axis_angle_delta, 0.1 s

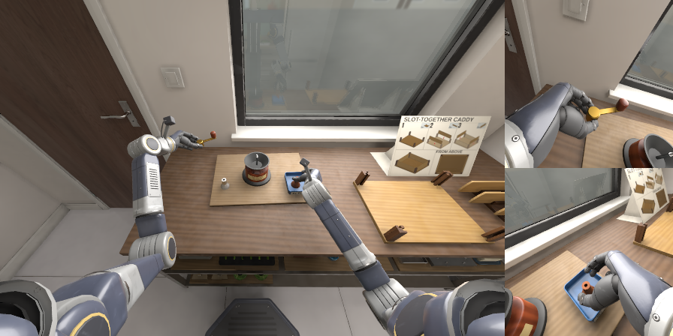R 607 -212 105, 62 38 -69, 52 -86 0, 42, tips 15 18 124, 23 75 125, 6 75 125, -10 40 66, -21 39 60. L 692 230 219, 36 -68 -64, -88 -47 0, 20, tips 15 -28 124, 21 -64 126, 4 -62 125, -12 -57 122, -28 -59 109. Base. Head 0 46. Camera 114 0 667, 69 0 -72, 0 -100 0

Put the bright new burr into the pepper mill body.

right position: -0.3 3.4 2.4; rotation: 0.15 -0.21 0.97 3.1; thumb: 0.0 0.0 0.0; index: 0.0 0.1 0.0; middle: 0.0 0.0 0.0; ring: 0.0 0.0 0.0; little: 0.0 0.0 0.0
left position: 0.0 0.0 0.0; rotation: -0.98 -0.16 0.12 0.1; gripper: 0.5; thumb: 0.3 -2.2 -0.7; index: -0.1 1.6 -0.6; middle: 0.0 0.5 -0.1; ring: 0.0 -0.1 0.0; little: 0.0 0.0 0.0
base: 0.0 0.0 0.0
head: -0.1 0.0
